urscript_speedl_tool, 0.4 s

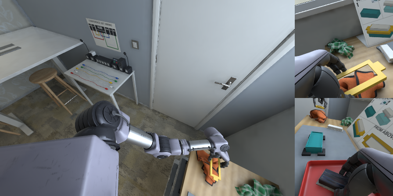R 231 834 -515, -18 93 32, 85 -1 52, 31, tips 15 22 125, 22 68 126, 5 68 125, -11 41 65, -27 38 58. L 441 761 58, -14 94 -32, -91 0 42, 52, tips 16 -13 124, 24 -81 125, 5 -80 125, -12 -43 56, -28 -40 50. Base. Camera 870, 0 79 61, 100 0 0

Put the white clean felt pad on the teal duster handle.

speedl(in_tool([0.018, 0.000, -0.048, 0.00, 0.00, 0.00]), a=5) # right
rq_move(150) # right
set_thumb([0.000, -0.012, 0.000]) # right
set_index([0.002, 0.014, 0.000]) # right
set_middle([0.000, 0.015, 0.000]) # right
set_ring([0.000, 0.000, 0.000]) # right
set_little([0.000, 0.000, 0.000]) # right
speedl(in_tool([0.000, 0.000, 0.000, 0.00, 0.00, 0.00]), a=5) # left
rq_move(155) # left
set_thumb([0.000, 0.000, 0.000]) # left
set_index([0.000, 0.000, 0.000]) # left
set_middle([0.000, 0.000, 0.000]) # left
set_ring([0.000, 0.000, 0.000]) # left
set_little([0.000, 0.000, 0.000]) # left
set_base([0.000, 0.000, 0.000])
